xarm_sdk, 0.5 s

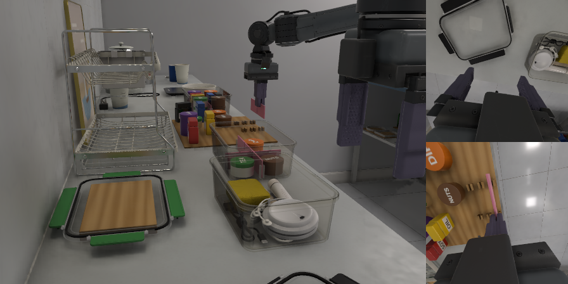R 277 -377 91, 0 0 -100, -100 0 0, 2. L 419 409 197, 0 0 -100, 0 -100 0, 94. Base. Camera 674 758 324, -20 -93 -29, -98 21 0
right.set_servo_cartesian([277.4, -377.0, 91.0, -179.8, -0.2, -90.1])
right.set_gripper_position(18)
left.set_servo_cartesian([418.7, 409.2, 197.0, 180.0, 0.0, 0.0])
left.set_gripper_position(850)
base.move(0.0, 0.0, 0.0)

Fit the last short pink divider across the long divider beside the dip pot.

right.set_servo_cartesian([299.9, -323.7, 134.6, -180.1, 0.2, -71.7])
right.set_gripper_position(0)
left.set_servo_cartesian([418.8, 409.3, 197.1, 180.0, 0.0, 0.0])
